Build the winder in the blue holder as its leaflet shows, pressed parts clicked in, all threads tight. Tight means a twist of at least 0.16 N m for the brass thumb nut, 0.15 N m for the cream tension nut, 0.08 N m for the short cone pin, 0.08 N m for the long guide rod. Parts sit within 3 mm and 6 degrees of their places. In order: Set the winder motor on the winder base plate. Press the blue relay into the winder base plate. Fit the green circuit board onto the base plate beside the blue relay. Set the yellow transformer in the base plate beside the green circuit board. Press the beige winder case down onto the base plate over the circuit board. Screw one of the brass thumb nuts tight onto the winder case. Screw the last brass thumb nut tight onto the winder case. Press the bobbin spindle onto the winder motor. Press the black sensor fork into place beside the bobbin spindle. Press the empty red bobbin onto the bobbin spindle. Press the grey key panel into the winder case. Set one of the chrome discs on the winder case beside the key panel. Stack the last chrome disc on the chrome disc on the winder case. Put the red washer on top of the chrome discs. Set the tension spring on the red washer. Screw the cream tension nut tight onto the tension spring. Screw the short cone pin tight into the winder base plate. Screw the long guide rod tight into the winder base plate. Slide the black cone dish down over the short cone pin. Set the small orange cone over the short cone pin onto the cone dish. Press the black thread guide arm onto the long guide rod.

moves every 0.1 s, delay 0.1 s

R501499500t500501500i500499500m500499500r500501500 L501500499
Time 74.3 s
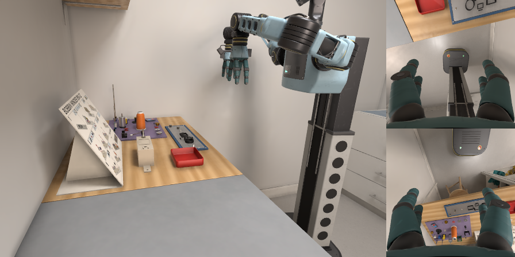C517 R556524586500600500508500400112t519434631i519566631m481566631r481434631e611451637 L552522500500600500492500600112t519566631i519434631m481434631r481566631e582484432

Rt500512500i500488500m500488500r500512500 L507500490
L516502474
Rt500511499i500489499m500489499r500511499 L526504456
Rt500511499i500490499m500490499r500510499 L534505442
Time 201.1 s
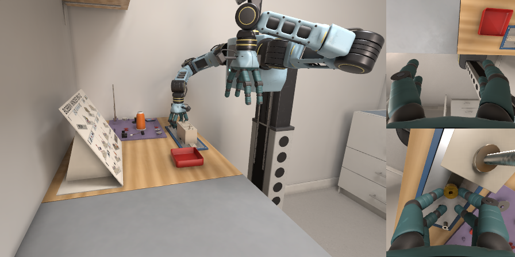C517 R487592562500600500430500428021t518482631i519519631m481514630r481486630e503516634 L543528429500600500469500595112t519566631i519434631m481434631r481566631e615495413

R511499506499572500500t500509497i500485495m500494498r500506498
R513499504500577500500t501513495i500480491m500490495r500510495
R512500502500570500500t500508497i500487495m500494497r500506497
R505500501500529500500t500502499i500496498m500499499r500501499
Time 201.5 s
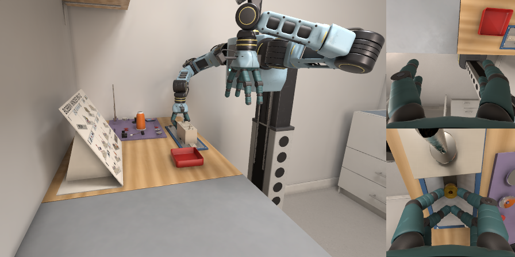C517 R490592564500600500401500489019t518483630i519518631m481506627r481494627e505517636 L543528429500600500469500595112t519566631i519434631m481434631r481566631e615495413

R498499501500482500500t500498500i500502500m500503500r500497500
R492499500500444500500t500496500i500504500m500504500r500496500
R489499498500428500500t500496500i500504500m500505500r500495500
R489500495500423500500m500504501r500496501e490495493
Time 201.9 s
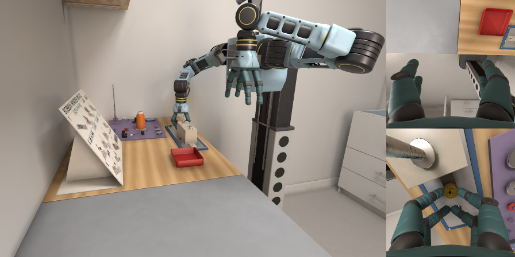C517 R490592564500600500400500495024t518480630i519520631m481508627r481492627e505517636 L543528429500600500469500595112t519566631i519434631m481434631r481566631e615495413

R491500494500430500500t500503501i500496501m500508504r500492504
R497500498500471500500t500506498i500489497m500496500r500504500
R503500503500518500500t500503501i500497501m500505503r500495503
R509499506499556500500t500505498i500491497m500493498r500507498
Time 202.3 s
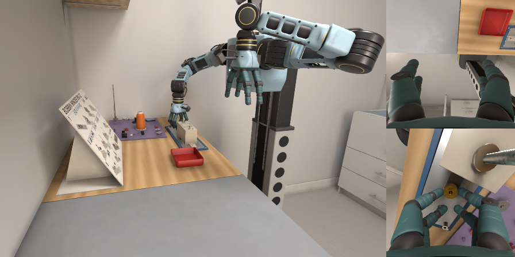C517 R487593562500600500430500428022t518480631i519519631m481514629r481486629e502516634 L543528429500600500469500595112t519566631i519434631m481434631r481566631e615495413

R511499506500568500500t500511497i500484494m500487495r500513495
R509500505500553500500t500510496i500483493m500485494r500515494
R505500503500530500500t500508498i500486495m500492497r500508497
Rt500505499i500490497m500498500r500502500
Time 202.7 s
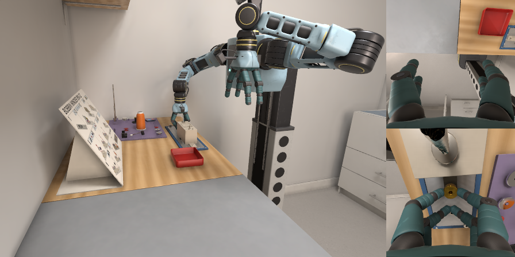C517 R490593564500600500401500483019t518483630i519518631m481506627r481494627e505517636 L543528429500600500469500595112t519566631i519434631m481434631r481566631e615495413

R501499501t500504500i500493498m500501501r500499501
Rt500503499i500495498m500503501r500497501
Rt500502499i500496499m500503501r500497501
Rt500501499i500497499m500504501r500496501
Rt500501500m500504501r500496501
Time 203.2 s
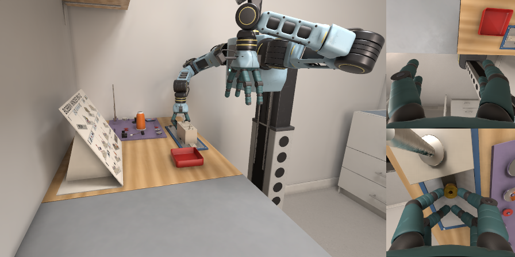C517 R490592564500600500400500493020t518482631i519519631m481508629r481491629e505517636 L543528429500600500469500595112t519566631i519434631m481434631r481566631e615495413

R503500501500513500500t500501500i500498499
R506500501500536500500t500501500i500498500m500503501r500497501
R506500501500532500500i500499500m500501500r500499500
R500500501500498501500t500500499i500499500m500499500r500501500
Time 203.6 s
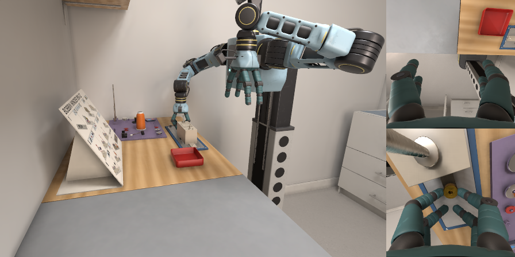C517 R491592564500600500400500506022t518481631i519519631m481512630r481488630e505517637 L543528429500600500469500595112t519566631i519434631m481434631r481566631e615495413

R494500500500458501500t500498500i500502500m500501500r500499500
R490500499500433500500t500496500i500504500m500503500r500497500
R490500496500424500500
R490500494500423500500t500499500i500501500m500507500r500493500e490496491
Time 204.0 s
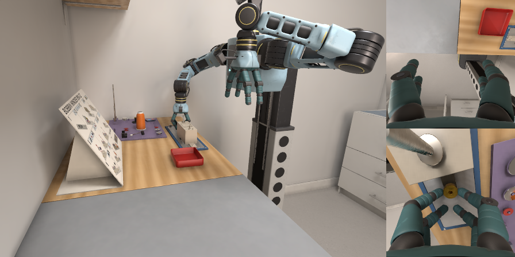C517 R490593564500600500401500484025t518479631i519521631m481513630r481487630e505517636 L543528429500600500469500595112t519566631i519434631m481434631r481566631e615495413

Rt500502500i500496499m500500501r500500501
R500499501500495500500t500510497i500483494m500487495r500513495
R506499505500540500500t500502500i500495499m500497500r500503500
R510500507500567500500t500511496i500482493m500484493r500516493
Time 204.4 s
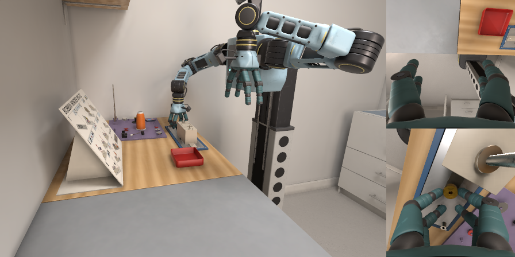C517 R487593562500600500430500429021t518481630i519518630m481514630r481486630e503516634 L543528429500600500469500595112t519566631i519434631m481434631r481566631e615495413

R512500505500576500500t500511496i500481493
R513500503500578500500t500512496
R509499501500552500500t500505499i500491497m500497499r500503499
R502499501500505500500t500499500i500501500m500502501r500498501
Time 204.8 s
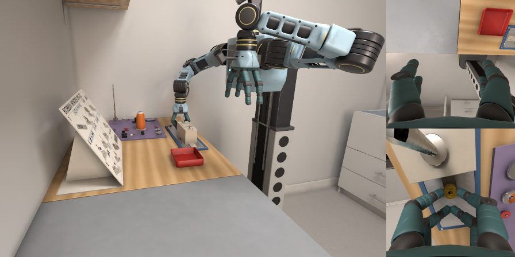C517 R490593564500600500400500500019t518482630i519517630m481506627r481494627e505517636 L543528429500600500469500595112t519566631i519434631m481434631r481566631e615495413

R495500501500460500500t500497500i500503500m500505501r500495501
R490500499500433500500t500497500i500503500m500505501r500495501
R489500497500424500500i500502500
R490499494500422500500e490495492
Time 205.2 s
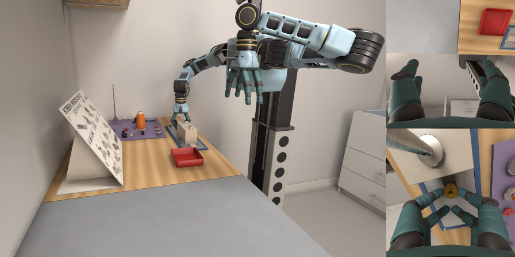C517 R490593564500600500401500484025t518479630i519520630m481510628r481490628e505517636 L543528429500600500469500595112t519566631i519434631m481434631r481566631e615495413

R494499496500448500500t500503501i500501501m500507503r500493503
R500499500500495500500
R506500505500540500500t500501500r500495502
R510500506500567500500t501503498i500491497m500493498r500507498
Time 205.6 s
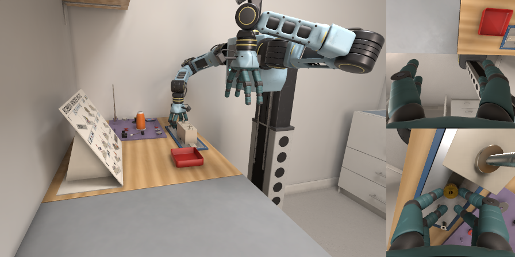C517 R487593563500600500430500429025t518481631i519522631m481515630r481485630e503516634 L543528429500600500469500595112t519566631i519434631m481434631r481566631e615495413

R512500505500576501500t501509497i500483495m500486495r500514495
R512500503500578500500t500512496i500478492m500479491r500521491
R509499501500552500500t500506498i500491497m500494498r500506498
R501499501500505500500t500499500i500502500m500509503r500491503
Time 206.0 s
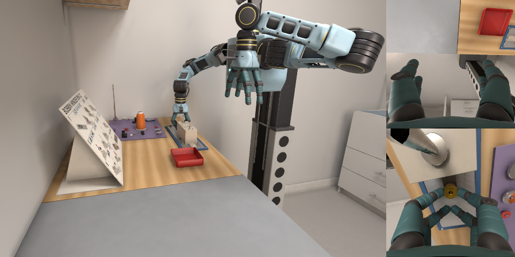C517 R491593564500600500400500500020t519482630i519518630m481506627r481494627e505517636 L543528429500600500469500595112t519566631i519434631m481434631r481566631e615495413

R494499500500460500500t500497500i500505500m500512503r500488503
R490500499500433500500t500497500
R489500497500424500500
R490500495500423500500m500506501r500494501
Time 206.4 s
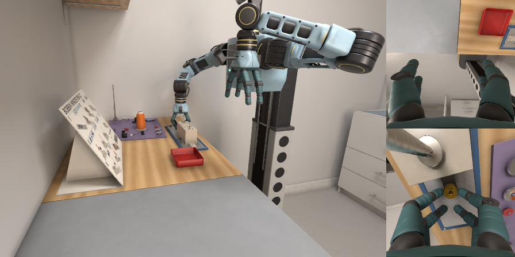C517 R490593564500600500401500484026t519479630i519521630m481515630r481485630e505517636 L543528429500600500469500595112t519566631i519434631m481434631r481566631e615495413

Rt500503501i500497501m500501501r500499501
R501499500500495500500t500503501e498497500
R506499504500540500500t500503501i500496501e503499504
R510500506500567500500t500502500i500495499m500495499r500505499e506501506
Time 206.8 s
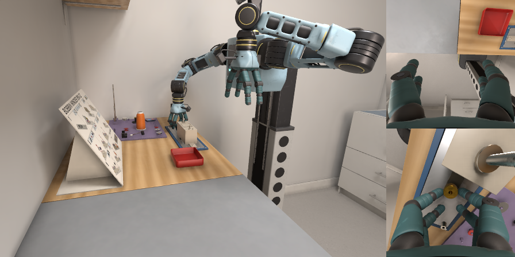C517 R487593562500600500429500429024t519481631i519521631m481519631r481481631e503516634 L543528429500600500469500595112t519566631i519434631m481434631r481566631e615495413

R512500505500576500500t500506497i500490496m500489496r500511496e506502506
R513500503500578501500t500508497i500488496m500488496r500512496
R509500502500552500500t500504499i500495498m500497499r500503499
R501499501500505500500t500499501i500501501m500507503r500493503
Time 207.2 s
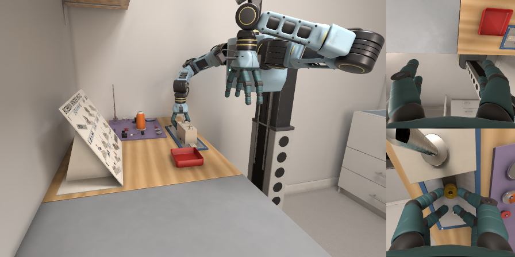C517 R491593564500600500400500500021t519482630i519519631m481510628r481490628e505517636 L543528429500600500469500595112t519566631i519434631m481434631r481566631e615495413

R494499501500460500500t500497501i500503501m500511503r500489503
R490500499500433500500t500495500i500505500m500511502r500489502
R489500497500424500500t500496500i500504500
R490500494500422500500t500498500i500502500m500505500
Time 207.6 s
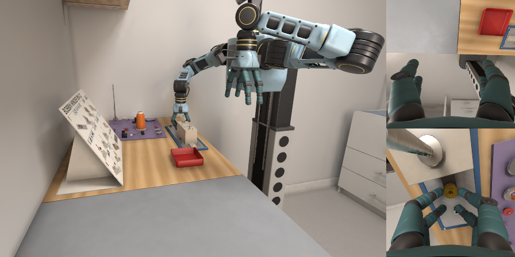C517 R490593564500600500401500484026t519479631i519521632m481518631r481482631e504516636 L543528429500600500469500595112t519566631i519434631m481434631r481566631e615495413

R494499496500449500500t500504499i500493498m500495499r500505499
R500500500500496500500t500515495i500478492m500479492r500521492
R506499504500540500500t500506499i500491498m500493498r500507498
R510500506500566500500t500514495i500477490m500480491r500520491
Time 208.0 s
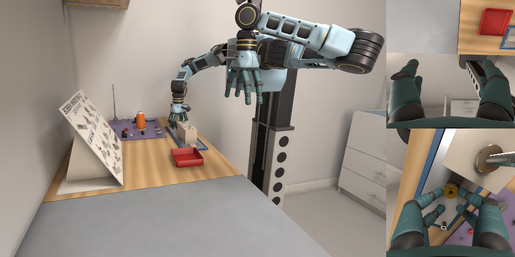C517 R487593562500600500429500430020t519481630i519518630m481515629r481485629e503516634 L543528429500600500469500595112t519566631i519434631m481434631r481566631e615495413

R510499506499562500500t500512495i500480491m500489495r500511495
R507500504500541500500t500513495i500480492m500490496r500510496
R504499502500519500500t500511497i500483494m500495499r500505499
Rt500509498i500485495m500497500r500503500
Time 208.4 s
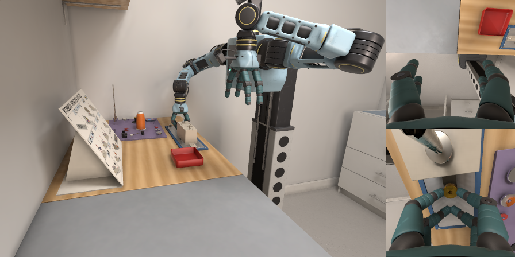C517 R490593564500600500402500482018t518483630i519517630m481506626r481494626e505517636 L543528429500600500469500595112t519566631i519434631m481434631r481566631e615495413

Rt500508498i500487496m500499500r500501500
Rt500505499i500490497m500501501r500499501
Rt500504499i500493498m500504501r500496501
Rt500503499i500494498m500505501r500495501
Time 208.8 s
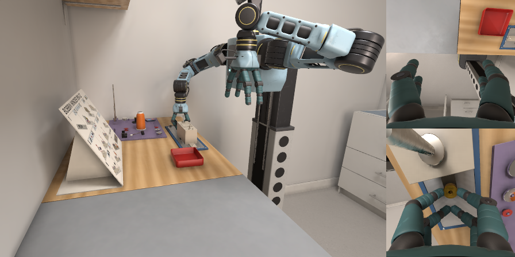C517 R490593564500600500400500492019t518482631i519518631m481507628r481493628e505517636 L543528429500600500469500595112t519566631i519434631m481434631r481566631e615495413

R501500501500504500500t500502500i500496499m500506502r500494502
R505500500500525501500t500501500i500497499m500505502r500495502
R508500500500541501500i500498500m500503501r500497501
R504500500500518501500t500501500i500499500m500499500r500501500
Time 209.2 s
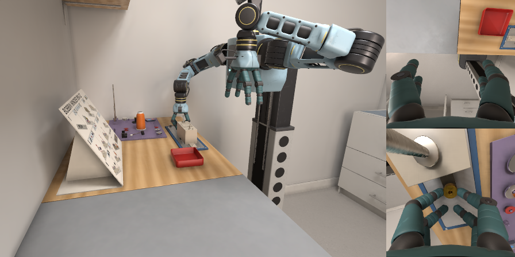C517 R490593564500600500400500498021t518481631i519518631m481513630r481487630e505517636 L543528429500600500469500595112t519566631i519434631m481434631r481566631e615495413

R498500500500479500500t500499500i500501500m500498499r500502499e497496499
R491500500500443500500t500497500i500503500m500500499r500500499
R489500498500428500500t500496499i500503499m500502499r500498499
R490500496500423500500
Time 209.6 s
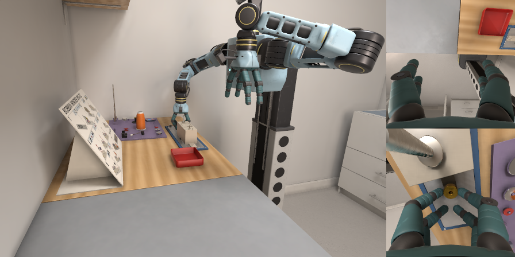C517 R490593564499600500401500484025t518479631i519521631m481513629r481488629e505517636 L543528429500600500469500595112t519566631i519434631m481434631r481566631e615495413

R492500494500430500500t500501500i500499500m500504502r500495502
R497499498500471500500t500507498i500489497m500494499r500505499
R503500503500519500500t500503501i500496501m500503502r500497502
R508499506500556500500t500504499i500493498m500495499r500506499
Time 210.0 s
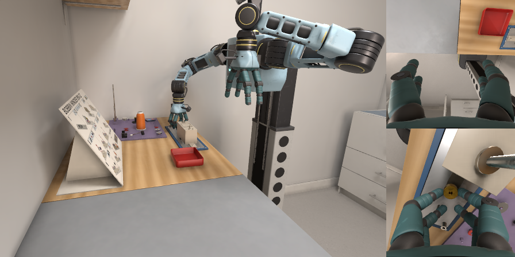C517 R487593562500600500431500428023t518480630i519520631m481515630r481485630e503516634 L543528429500600500469500595112t519566631i519434631m481434631r481566631e615495413

R511500506500568500500t500510496i500483493m500486494r500515494
R508500504500552500500t500514494i500477489m500480490r500520490
R505500503500530500500t500510496i500482492m500488494r500511494
Rt500509498i500484495m500494498r500506498
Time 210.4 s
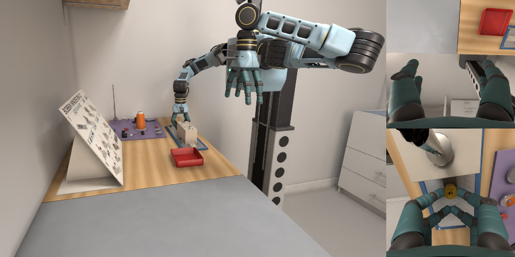C517 R490593564500600500401500487019t518483630i519517630m481506627r481495627e505517636 L543528429500600500469500595112t519566631i519434631m481434631r481566631e615495413

Rt500507498i500487496m500496499r500503499
R501499501t500506499i500489497m500498500r500502500
Rt500505499i500491497m500500501r500500501
Rt500503499i500494498m500502501r500498501
Rt500502499i500495498m500503501r500497501
R502500501500508500500t500501500i500497499m500501500r500499500
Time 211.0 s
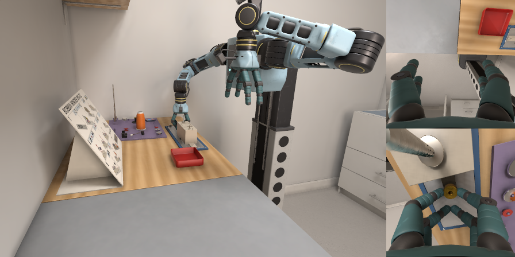C517 R490593564500600500400500493020t518482630i519518631m481507629r481493628e505517636 L543528429500600500469500595112t519566631i519434631m481434631r481566631e615495413

R505499502499524500500t500501500i500499500m500499499r500501499
R507499501499538500500t500501500
R508499500499547500500t500501500i500499500
R506500500500529500500t500498500i500501500m500502500r500498500e499500499
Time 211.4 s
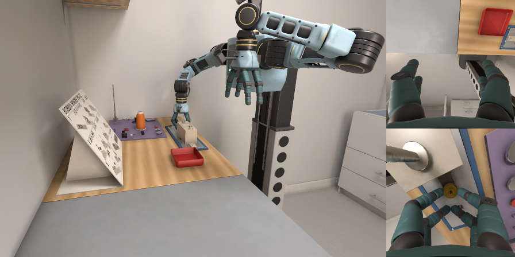C517 R491593564500600500402500519022t518481631i519519631m481508628r481492628e506517637 L543528429500600500469500595112t519566631i519434631m481434631r481566631e615495413

R500500501500494500500t500496500i500504500m500504501r500496501
R494500501500459500500t500495499i500504499
R490500501500438500500t500499499m500503500r500497500
R490499499500431500500t500501500i500500499m500509501r500491501
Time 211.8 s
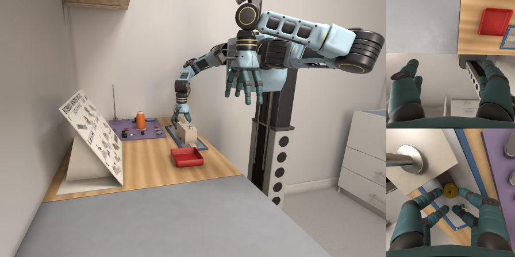C517 R491593564500600500401500512030t518477630i519523631m481511629r481489629e505517637 L543528429500600500469500595112t519566631i519434631m481434631r481566631e615495413

R490499497500429500500t500501501i500499500m500510502r500490502
R491499495500429500500i500500501m500509502r500491502
R492500493500429501500
R496500495500453501500t500505500i500496500m500497501r500503501
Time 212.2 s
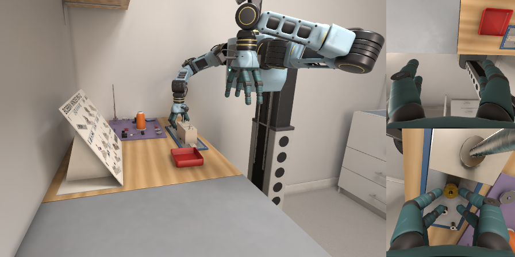C517 R488593563500600500422500437029t518477631i519523631m481520630r481480630e503516635 L543528429500600500469500595112t519566631i519434631m481434631r481566631e615495413

R500500500500496500500i500495500m500496501r500503501
R505500505500537500500t500505500i500495500r500504500
R508500508500561500500t501500500i500495500m500497500r500503500
R510499507500569500500t500510496i500484494m500485494r500515494
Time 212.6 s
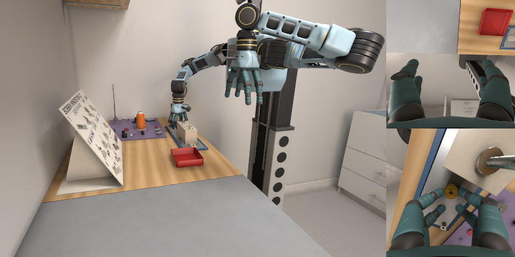C517 R487593562500600500431500427022t518481631i519520631m481518631r481482631e503516634 L543528429500600500469500595112t519566631i519434631m481434631r481566631e615495413

R511500505500570500500t500518492i500473487m500474487r500526487
R512500503500570500500t500515494i500477489m500481490r500519491
R512499501500571500500t500510497i500484493m500495498r500505498e503502502
R508499501499547500500t500505498i500492497m500498499r500502499
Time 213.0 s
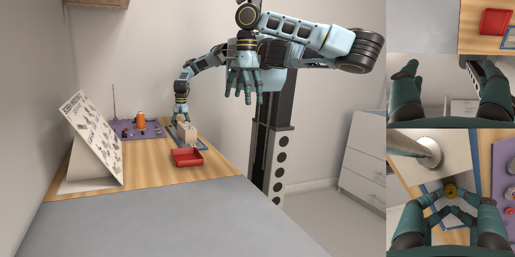C517 R490593564500600500400500497018t518483630i519518631m481505627r481494627e505517636 L543528429500600500469500595112t519566631i519434631m481434631r481566631e615495413

R501499501499505500500t499500500i500500501m500500501r500499500
R495499502500464500500t500498500i500502500m500502500r500498500
R491499502500439500500t500496500i500504500m500504500r500496500
R490499499500431500500t500496500i500504500m500504500
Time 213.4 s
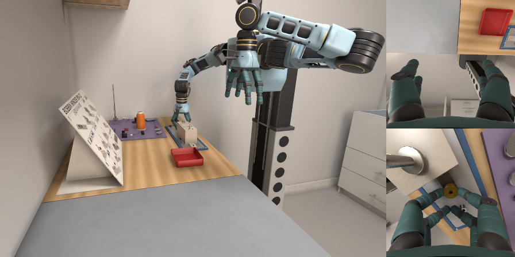C517 R491593564500600500401500512023t518481631i519520632m481507628r481492627e505517636 L543528429500600500469500595112t519566631i519434631m481434631r481566631e615495413

R490500497500429500500i500503500r500497500
R491500495500429500500t500501500i500501500m500505501r500495501
R492500493500429500500t501500500m500508502r500492502
R495499495500453501500t500504501i500494500m500504504r500496504
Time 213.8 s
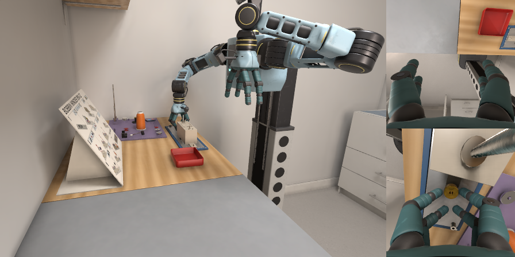C517 R488593563500600500422500437028t518479631i519523631m481512628r481487628e503516635 L543528429500600500469500595112t519566631i519434631m481434631r481566631e615495413

R500499500500496501500m500502503
R505499505500537500500t500504500i500494499
R508500507500561500500t500505498i500492497m500494498r500505498
R510500507500569500500t500502499i500496499m500497499r500502499
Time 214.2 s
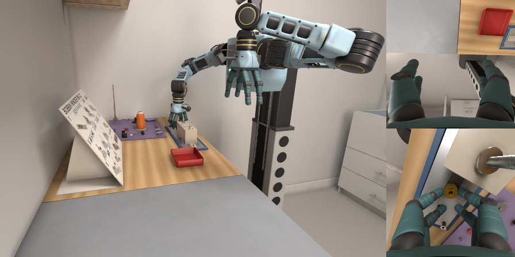C517 R487593562500600500431500427023t518481632i519520632m481516631r481484631e503516634 L543528429500600500469500595112t519566631i519434631m481434631r481566631e615495413

R511500505500570500500t500499500i500501500m500501500r500499500
R512500503500570500500e504501504
R512500501499571500500
R508500500500547500500t500497500i500502500m500504500r500496500
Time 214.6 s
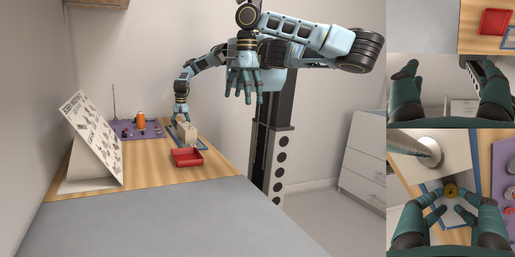C517 R491593564500600500400500507024t518480631i519521632m481515631r481485631e505517636 L543528429500600500469500595112t519566631i519434631m481434631r481566631e615495413

R502500501500505500500t500495500i500504500m500506500r500495500
R495500501500464500500t500496500m500507500r500494500
R491500501500440500500t500499500i500502500
R490499499500431500500i500500499
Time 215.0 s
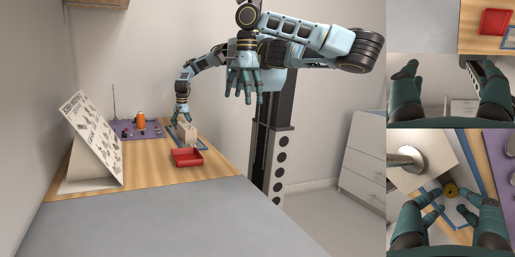C517 R491593564500600500401500512031t518476631i519524632m481520631r481480631e505517636 L543528429500600500469500595112t519566631i519434631m481434631r481566631e615495413

R490499497500429500500i500499500
R491499495500429500500i500499500
R492500493500429500500r500499500
R495500495500453500500t500505500i500494500m500496500r500504500
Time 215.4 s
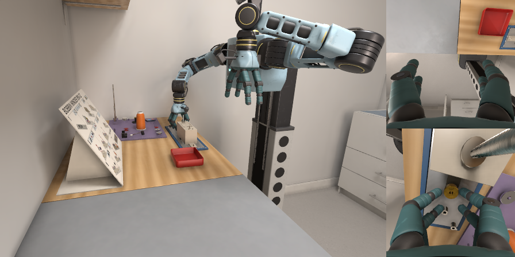C517 R488593563500600500422500438030t518477631i519523631m481523631r481478631e503516635 L543528429500600500469500595112t519566631i519434631m481434631r481566631e615495413

R500500500500496500500
R504499505500536501500t500505500i500494500m500496500
R508500508500560500500t500501500i500499500m500496501r500504501
R508500507500557500500t500507498i500489497m500492498r500508498
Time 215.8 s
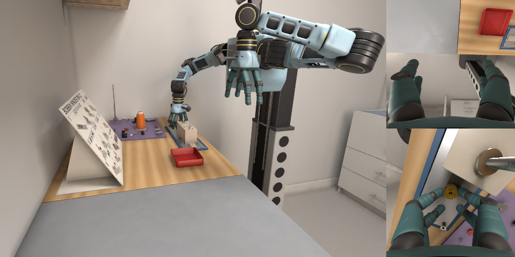C517 R488593563500600500425500434023t518481632i519520632m481519631r481481631e503516634 L543528429500600500469500595112t519566631i519434631m481434631r481566631e615495413

R506500505500538500500t500519492i500471486m500475488r500525488
Rt500528485i500458473m500464476r500536476
Rt500524488i500462477m500474483r500526483
Rt500519491i500467482m500484490r500516490
